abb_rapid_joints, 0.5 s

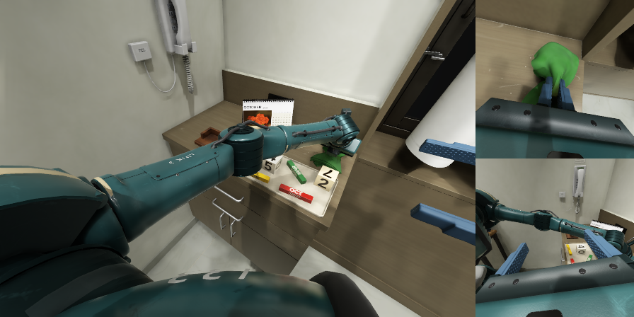R joints 19 31 8 131 -72 75 -39, 357 -120 280, 16 98 -7, 97 -14 18, 110. L joints 77 -11 -82 31 51 -50 -142, 712 -59 38, 63 -14 -76, -22 -98 0, 11. Torso joints 362. Base. Head 27 43. Camera 104 37 456, 66 33 -68, 45 -89 0
T_ROB_R: MoveAbsJ [19.3,30.7,7.7,130.7,-71.8,74.7,-39.0], vmax, fine, tool0;
T_ROB_R: g_MoveTo 110.0;
T_ROB_L: MoveAbsJ [76.9,-10.8,-82.0,30.6,50.6,-50.3,-141.7], vmax, fine, tool0;
T_ROB_L: g_MoveTo 11.5;
Set_torso [362.4];
Set_base [0.0,0.0,0.0];
Set_head [26.8,42.7];

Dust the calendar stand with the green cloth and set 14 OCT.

T_ROB_R: MoveAbsJ [19.3,30.6,7.6,130.6,-71.8,74.7,-39.0], vmax, fine, tool0;
T_ROB_L: MoveAbsJ [75.9,-11.1,-81.7,29.2,50.8,-48.6,-143.2], vmax, fine, tool0;
T_ROB_L: g_MoveTo 6.1;
Set_head [26.7,42.5];
